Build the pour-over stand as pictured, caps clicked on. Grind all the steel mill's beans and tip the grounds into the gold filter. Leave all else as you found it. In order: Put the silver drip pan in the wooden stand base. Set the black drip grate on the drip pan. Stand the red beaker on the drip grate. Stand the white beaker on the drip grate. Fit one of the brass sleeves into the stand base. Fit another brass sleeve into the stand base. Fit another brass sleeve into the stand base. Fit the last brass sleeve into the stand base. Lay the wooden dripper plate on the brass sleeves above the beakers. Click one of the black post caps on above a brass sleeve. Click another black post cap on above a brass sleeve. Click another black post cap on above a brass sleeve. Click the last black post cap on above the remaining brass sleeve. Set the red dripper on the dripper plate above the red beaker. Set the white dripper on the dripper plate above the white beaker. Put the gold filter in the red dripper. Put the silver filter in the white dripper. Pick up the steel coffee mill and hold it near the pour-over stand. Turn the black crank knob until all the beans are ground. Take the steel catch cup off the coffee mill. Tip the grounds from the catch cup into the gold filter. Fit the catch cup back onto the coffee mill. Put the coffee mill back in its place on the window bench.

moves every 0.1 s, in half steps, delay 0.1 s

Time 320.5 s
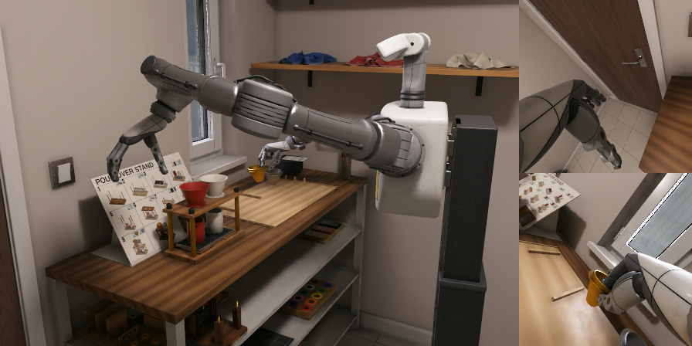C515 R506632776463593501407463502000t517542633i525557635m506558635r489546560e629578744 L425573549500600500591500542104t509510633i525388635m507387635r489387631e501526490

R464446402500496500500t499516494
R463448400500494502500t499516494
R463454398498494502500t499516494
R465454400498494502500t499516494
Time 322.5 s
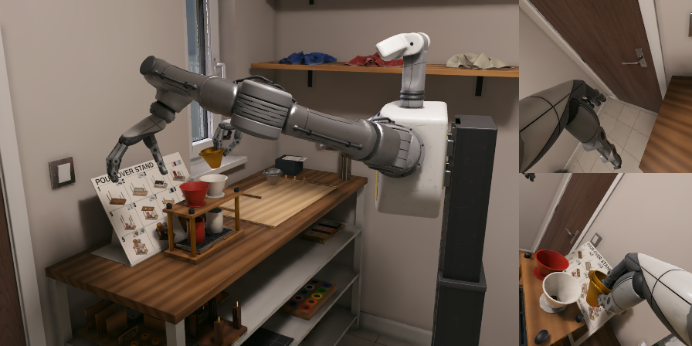C515 R466589670463593494409463484000t517541633i525557635m506558635r489546560e568589727 L425574549500600500591500542104t509510633i525388635m507387635r489387631e502526490

R465472398500496502500t496515494
R464478402500496502500t496515494
R467486409500496502500t496515495
R473494420500496502500t496515495e444492448
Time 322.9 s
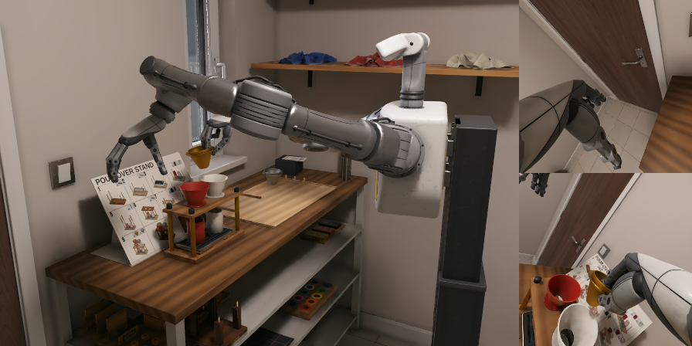C515 R458584649463593493409462482000t517541633i525557635m506558635r489546560e552588714 L424574549500600500591500542104t509510633i525388635m507387635r489387631e502526490

R479504437t496515495
R486510453t496516494
R491516470498498500500t496516494
R497518483t495515494
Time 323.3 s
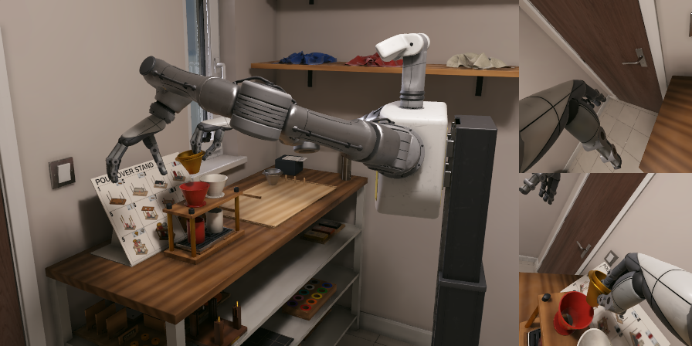C515 R454585637463593492410462480000t517541633i525557635m506558635r489546560e546587708 L424574549500600500591500542104t509510633i525388635m507387635r489387631e502526490

R501516494t495515494
R502512498t495515494
R504506501t495515494
R504502501t495515494
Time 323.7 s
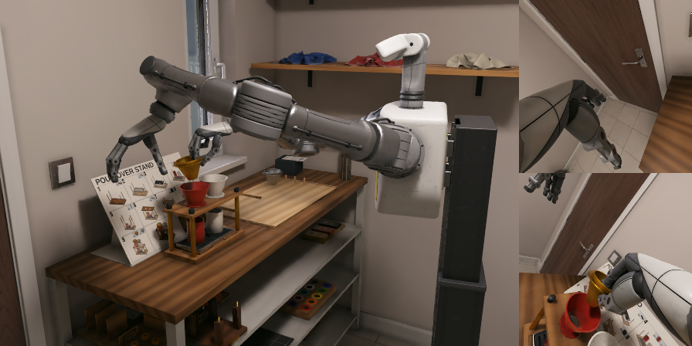C515 R453589635464593491410462480000t517541633i525557635m506558635r489546560e546590706 L424574549500600500591500542104t509510633i525388635m507387635r489387631e502526490

R504500503t495515495m500494497
R502500502t495515495
Rt495515495
R504500501t494515494
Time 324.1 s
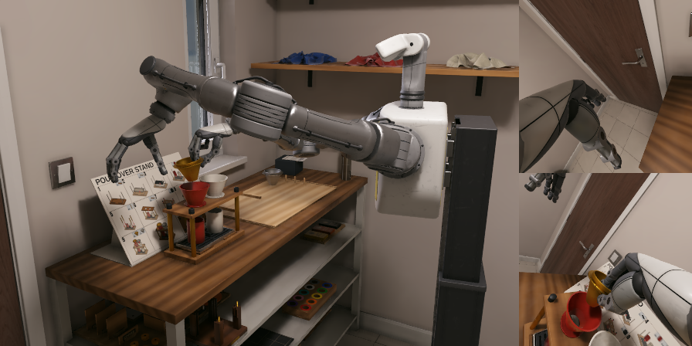C515 R453589635463593491410462480000t517541633i525557635m507558635r489546560e546590706 L424574549500600500591499542104t509510633i525388635m507387635r489387631e502526490

Rt494515494
Rt494515494
Rt494515494
Rt494515494
Rt494515495i498491497
Rt494515495
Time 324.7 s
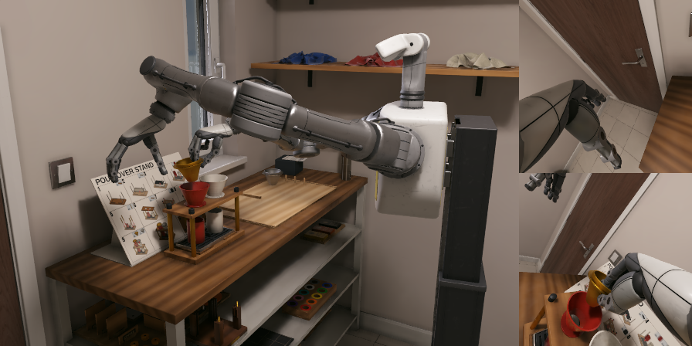C515 R453590634463593491410462480000t517542633i525557635m507558635r489546560e546591706 L424574549500600500591499542104t509510633i525388635m507387635r489387631e502526490

R504498503t494515494
R505498505t494515494
R505498505t494515494
Rt493515494
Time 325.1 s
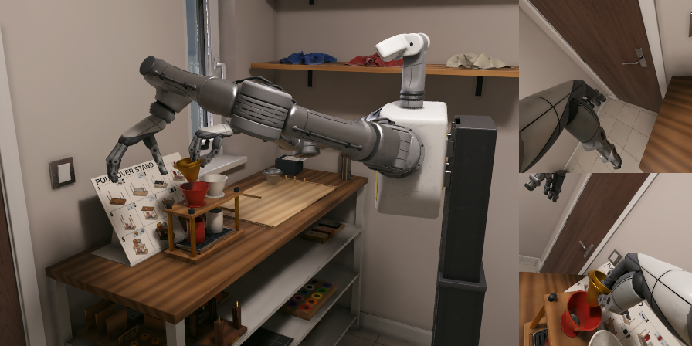C515 R453590635463593491410462480000t517541633i525557636m507558635r489546560e546591707 L424574549501600500591499542104t509510633i525388635m507387635r489387631e502526490

Rt493515494
Rt493515494
R504502501t493515494
R508518501502500500500t493515494
R514534500t493515494
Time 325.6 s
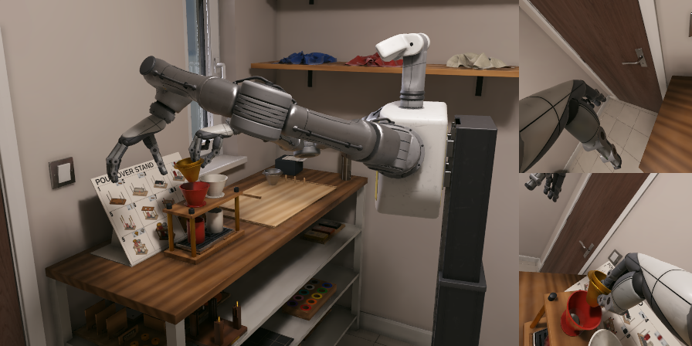C515 R453591635463593492410462479000t517541633i525556636m507558635r489546560e547592707 L424574549501600500591499542104t509510633i525388635m507387635r489387631e502526490

R516544501502500500500t493515494
R514544500t493515494
R510540502t493515494
R508534501t493515494
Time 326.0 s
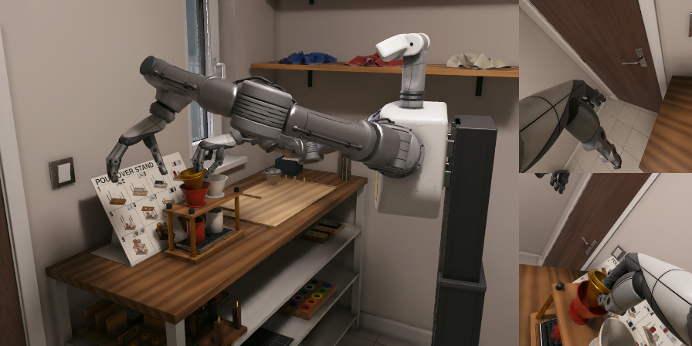C515 R456601635463593493410463479000t517541633i525556636m507558635r489546560e550598707 L424574549500600500591499542104t509510633i525388635m507387635r489387631e502526490

R506526501t493515494
R504518501t493515494
Rt493515494
Rt493515494
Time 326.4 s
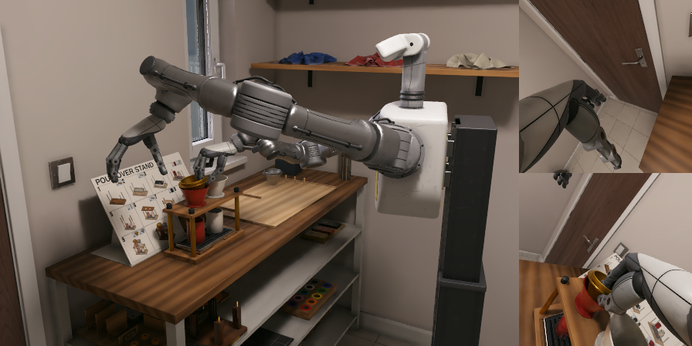C515 R456605635463593493410463479000t517541633i525556636m507558635r489546560e552601706 L424574549500600500591499542104t509510633i525388635m507387635r489387631e502526490

R504498501t493515494
Rt493515494
Rt493515494
Rt493515494
R502498502t495510497i499494498m500496498
R500498502t499502499i500499499m500499499
R500496500t500499500i500501500m500501500
R500494500
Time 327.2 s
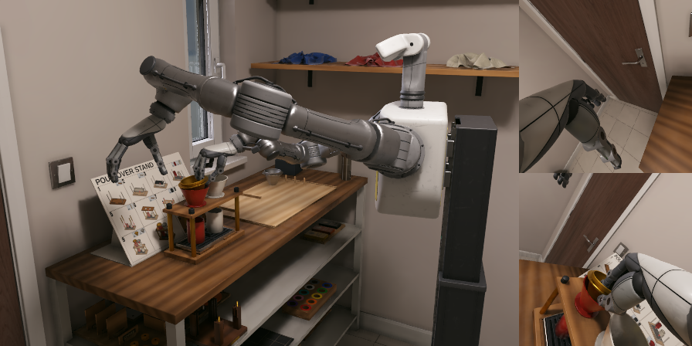C515 R456605635463593493410463479001t517541633i526557636m507558635r489546560e552601706 L424574549500600500591499542104t509510633i525388635m507387635r489387631e502526490

R502492500i500501500m500501500
R506490503t500499500i500501500
R509490504t499497500i500504500m500504500
R514488502t498491500i499510500m500509500r500498504
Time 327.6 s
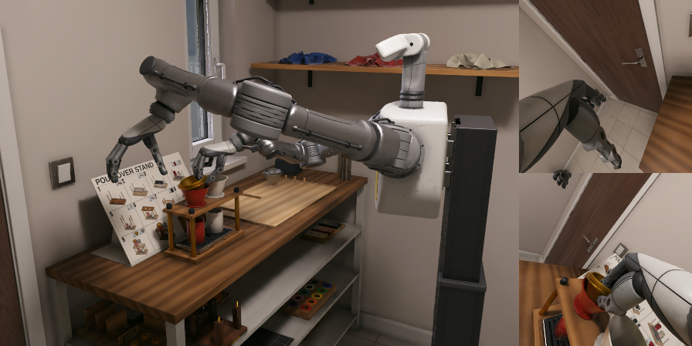C515 R455604635463593493410463479004t517539633i526559636m507560635r489546560e551601706 L424574549501600500591499542104t509510633i525388635m507387635r489387631e502526490

R518488503t498488500i500513499m500512500r500497507
R517494505t498488501i500513500m500512501r500498507
R517504505m500507500r500499506
R514516502t499497500r500500504e511508506
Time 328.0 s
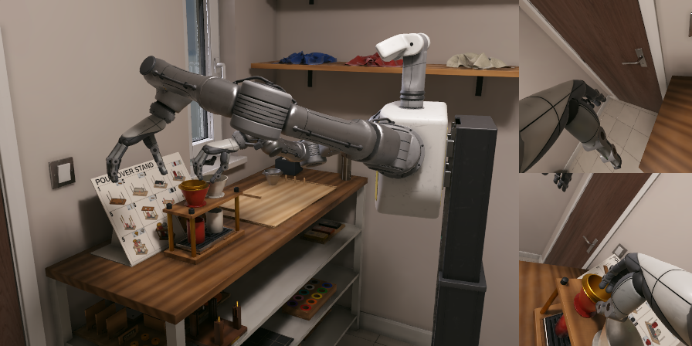C515 R458603636463593493410462479032t514526634i525573635m507574635r489543568e553601708 L425574549500600500591499542104t509510633i525388635m507387635r489387631e502526490

R510524502t500501500m500501500e510512502
R509520504e510512502
R511512504e508510501
R511504504e506504503
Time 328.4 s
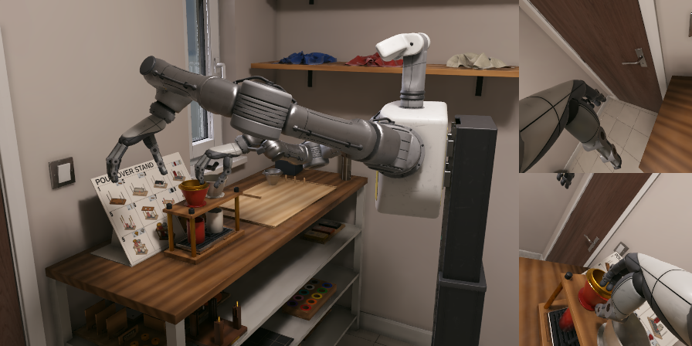C515 R460607636463593493410463479034t514525634i525575636m507576635r489543571e555603709 L424574549501600500591499542104t509510633i525388635m507387635r489387631e502526490

R508498501
R504488501
R500476500
R500458500
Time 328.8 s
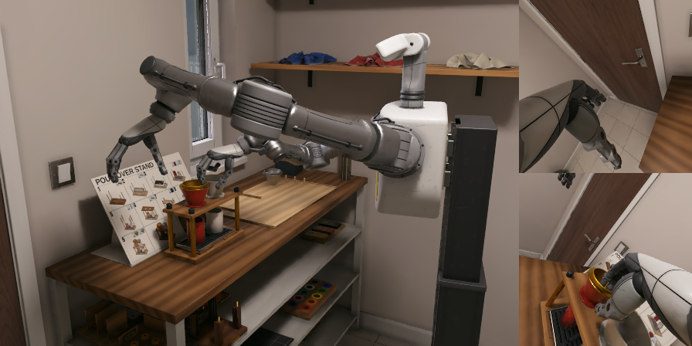C515 R461606636463593493410463479034t514525634i525575636m507576635r489543571e555603709 L425574549500600500591499542104t509510633i525388635m507387635r489387631e502526490

R504450501
R506458501
R506472503
R504484503
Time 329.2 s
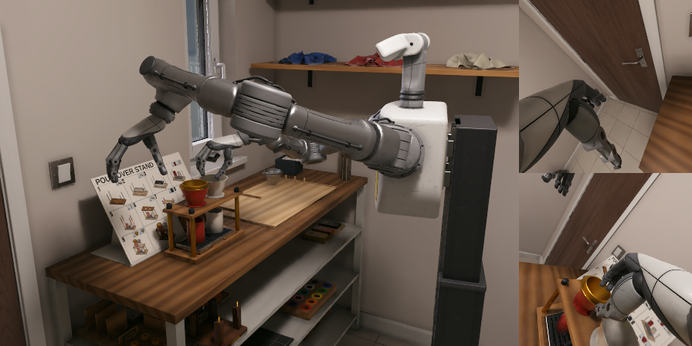C515 R461598636463593493410463479034t514525634i525575636m507576635r489543571e552597710 L424574549500600500591499542104t509510633i525388635m507387635r489387631e502526490

hold
hold
R517502517500502502500i500501500
R532506536t500499500m500501500
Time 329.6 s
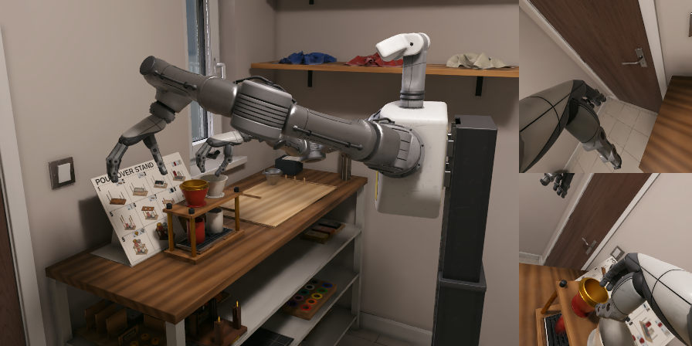C515 R461596636463593493410463479034t514525634i525575636m507576635r489543571e552596710 L424574549500600500591499542104t509510633i525388635m507387635r489387631e502526490

R548514559500504500500
R558518575500506500500e569510555
R564522586500506500500
R563522592500506500500
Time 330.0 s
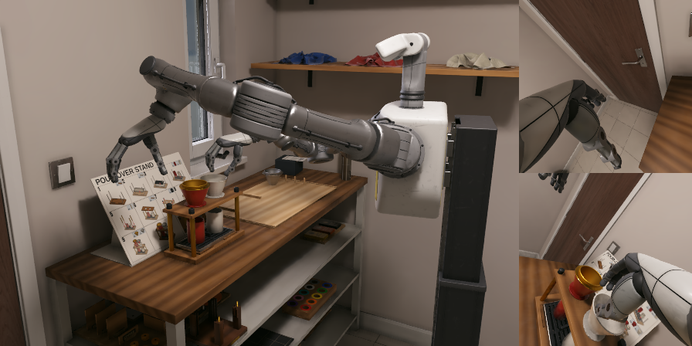C515 R471600650462592494409462482036t514525634i525576636m507577635r489543571e567600722 L425574549501600500591499542104t509510633i525388635m507387635r489387631e502526490

R561524594500508498500
R559524594500510498500
R556524595500510498500
R556522597500508500500
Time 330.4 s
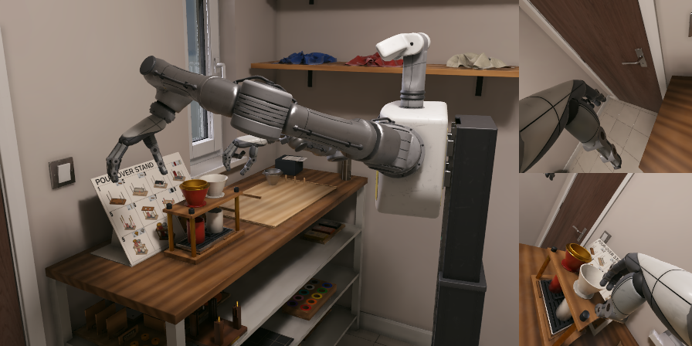C515 R482604667462592496408462487036t514525634i525576636m507577635r489543571e583601730 L425574549501600500591499542104t509510633i525388635m507387635r489387631e502526490

R554522599500508500500e605482537
R552522597500510500500e602474532
R552524598500512500500
R550524598500512500500
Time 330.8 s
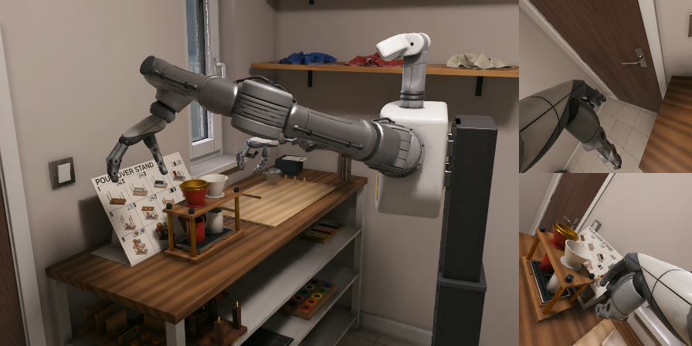C515 R494610690462592498408462494036t514525634i525576636m507577635r489543571e612596740 L425573549500600500591499542104t509510633i525388635m507387635r489387631e502526490

R547524600500510498500
R547524600500510498500
R545524599502512500500
R545524599502512500500
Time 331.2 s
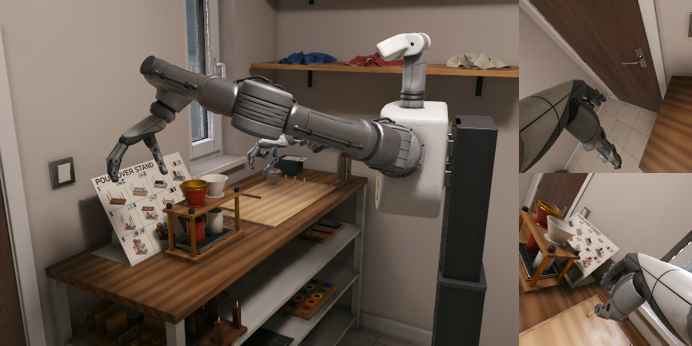C515 R504615711462593501407462501036t514525634i525576636m507577635r489543571e631589742 L425573549501600500591499542104t509510633i525388635m507387635r489387631e501526490

R543524601500512500500
R543522601500510500500
R541522601500510500500
R539522600500512500500
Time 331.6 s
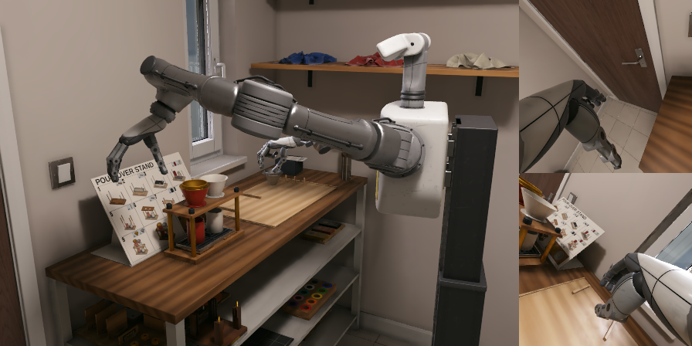C515 R512620733462593504408462508036t514525634i525576636m507577635r489543571e644581741 L425573549500600500591500542104t509510633i525388635m507387635r489387631e501526490

R539524602502512500500
R537524602502510498500
R537522602500510498500
R534522604500510500500
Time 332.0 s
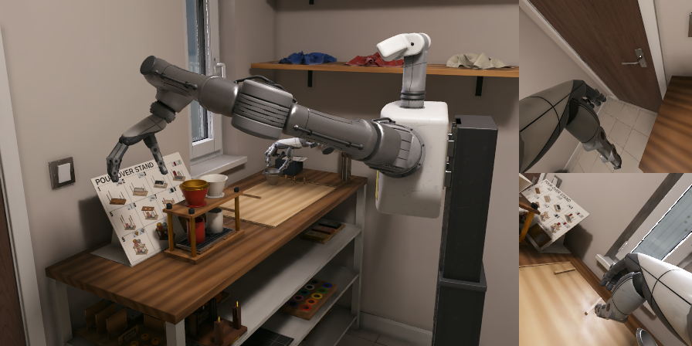C515 R520626755463593506408463515036t514525634i525576636m507577635r489543571e649575741 L425573549500600500591500542104t509510633i525388635m507387635r489387631e501526490

R533522603502510500500
R531524603502510500500
R529522603500510500500
R525520600500508500500
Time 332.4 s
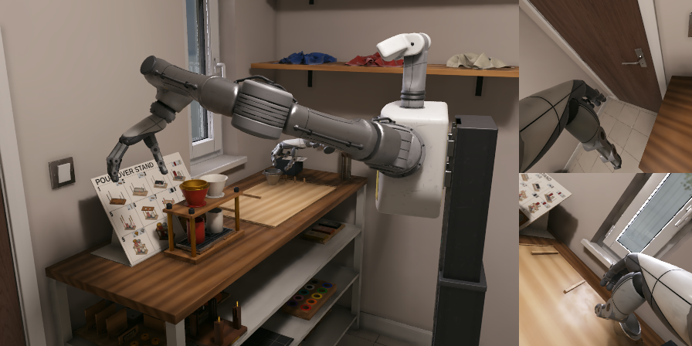C515 R526630775463593508410462520036t514525634i525576636m507577635r489543571e649571741 L425573549500600500591500542104t509510633i525388635m507387635r489387631e501526490

R521516589502508500500
R517514576
R514512570502506498500e441462512 Le497500504
R513508565502506498500e448480509 Le497500504
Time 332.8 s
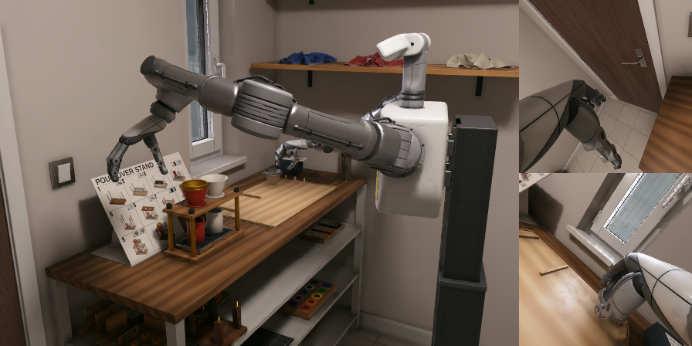C515 R530635796463592510411462525036t514525634i525576636m507577635r489543571e637559744 L425573549500600500591500542104t509510633i525388635m507387635r489387631e501526490

R511512553500504498500e456500506
R509508538
R506504525
R502502511
